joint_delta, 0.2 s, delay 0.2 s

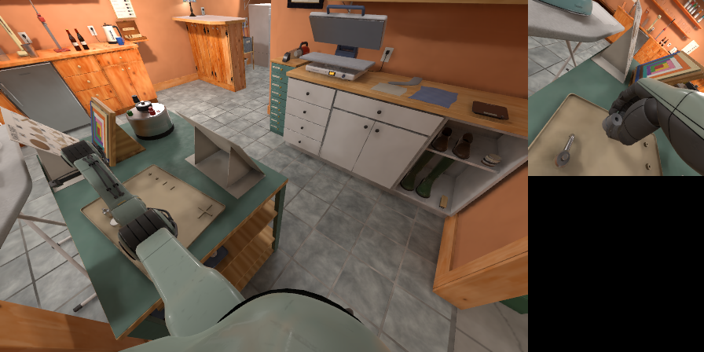R joints -72 64 46 -2 -70 2, 334 810 78, 2 3 -100, 35 94 4, 21, tips 19 37 149, 31 76 150, 8 77 150, -13 50 68. Torso joints 454. Base. Head 21 45. Camera 105 30 637, 66 25 -71, 36 -93 0

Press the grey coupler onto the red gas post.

R557515589538393448485t502515496i498492498m500493498r500501499 B500500500
